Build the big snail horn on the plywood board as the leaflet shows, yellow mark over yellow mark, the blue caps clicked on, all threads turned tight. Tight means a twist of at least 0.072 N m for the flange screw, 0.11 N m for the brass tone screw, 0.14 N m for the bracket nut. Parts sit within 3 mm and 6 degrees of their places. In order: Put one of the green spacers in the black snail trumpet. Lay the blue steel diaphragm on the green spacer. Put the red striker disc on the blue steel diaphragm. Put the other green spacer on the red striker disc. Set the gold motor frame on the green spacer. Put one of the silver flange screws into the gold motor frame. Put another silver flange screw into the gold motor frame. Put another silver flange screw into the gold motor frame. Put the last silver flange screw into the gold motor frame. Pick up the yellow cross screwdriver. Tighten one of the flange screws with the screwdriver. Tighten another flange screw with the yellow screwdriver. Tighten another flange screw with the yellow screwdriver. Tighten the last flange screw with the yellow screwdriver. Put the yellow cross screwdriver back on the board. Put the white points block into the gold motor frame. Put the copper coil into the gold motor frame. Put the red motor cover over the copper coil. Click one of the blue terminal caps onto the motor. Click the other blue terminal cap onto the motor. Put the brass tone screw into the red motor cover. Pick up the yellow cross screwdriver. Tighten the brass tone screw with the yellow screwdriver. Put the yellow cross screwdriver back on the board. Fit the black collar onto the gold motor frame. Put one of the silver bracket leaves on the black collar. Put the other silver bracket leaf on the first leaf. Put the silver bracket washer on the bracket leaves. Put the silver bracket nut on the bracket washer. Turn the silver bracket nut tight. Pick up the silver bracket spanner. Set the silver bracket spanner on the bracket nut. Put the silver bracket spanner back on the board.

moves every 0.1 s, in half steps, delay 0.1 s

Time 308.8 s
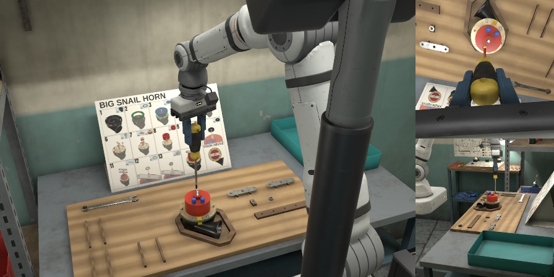C530 R494643498500600500427500432032e541550425

R500500500500374500500
R500500500500374500500
R500498500500374500500
R498498499500374500500
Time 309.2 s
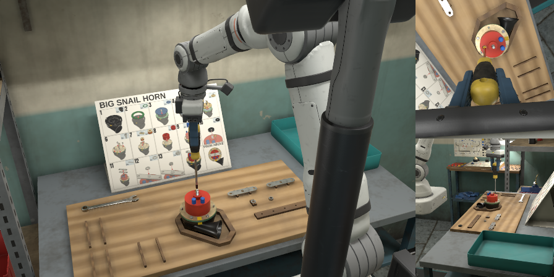C530 R494643498501600500506500400032e541550425

R498498499500372500500
R500502500500380500500
R500508500500422500500
R500516500
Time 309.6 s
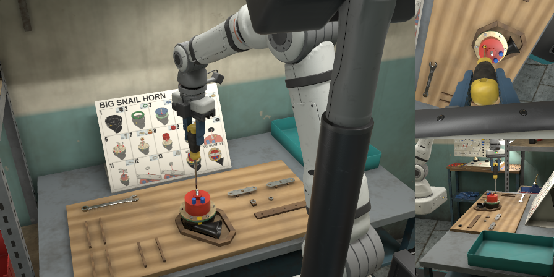C530 R494643498501600501579500438031e541550425

R500514500
R500506500500500500500
hold
hold
R500502500500548500500
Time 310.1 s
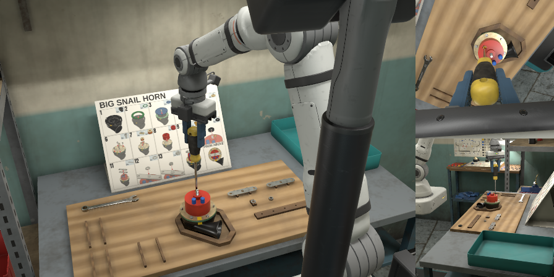C530 R494645497500600501582500443032e541550426

R502502501500598500500
R502502501500626500500
R502502501500628500500
R503502499500628500500
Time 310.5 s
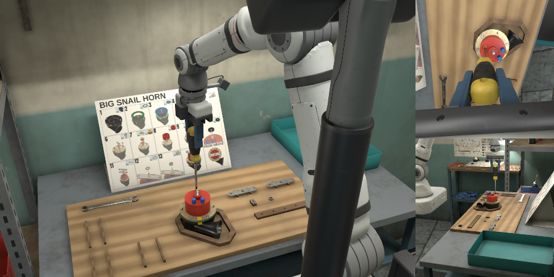C530 R494645498500600501542500409032e541550426

R501502498500628500500
R500502500498628499500
R500502500498628499500
R500502500498628499500
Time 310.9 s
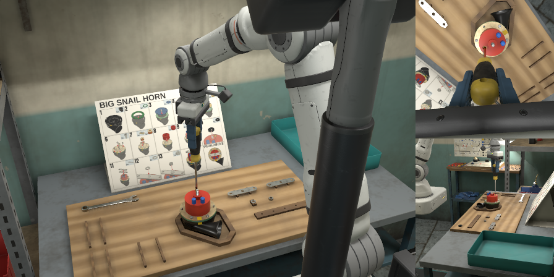C530 R494645498500600501457501410032e541550426

R500502500498628499500
R500502500498628499500
R499502497500628500500
R499502497500626500500
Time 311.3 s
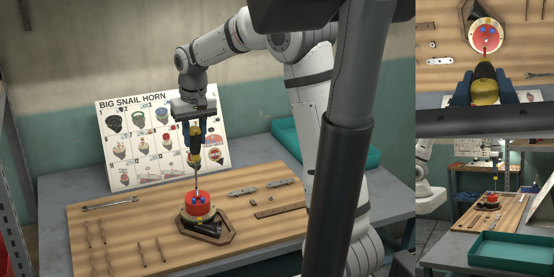C530 R494645498500600500403500476032e541550426

R503502499499626502500
R501502503497626501500
R501502498499628502500
R499502497500628500500
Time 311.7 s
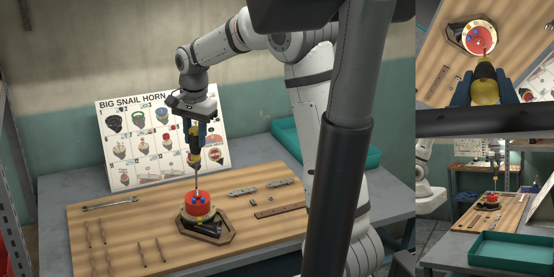C530 R494645498500600500420500560032e541550426

R498502499500626500500
R499502502497626501500
R500502500499626502500
R498502499500626500500
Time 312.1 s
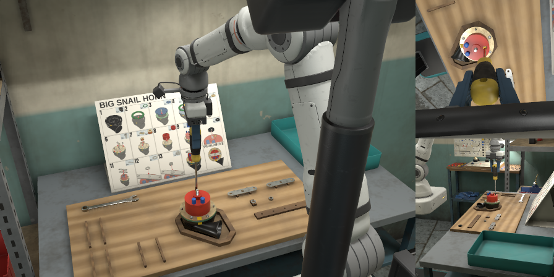C530 R494645498500600500496500600032e541550426

R498502499500618500500
R497494501500578500500
R497484501500526500500
R499484497502458501500
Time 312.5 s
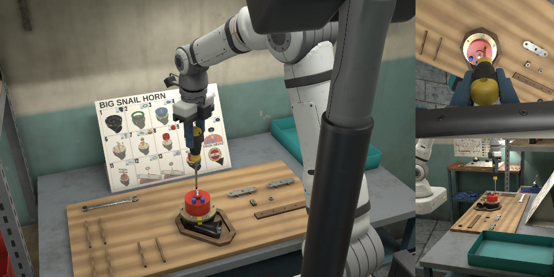C530 R494645498500600500566500575032e541550426

R503492499501406503500
R502498501499378502500
R499498502500374500500
R499500502500374500500
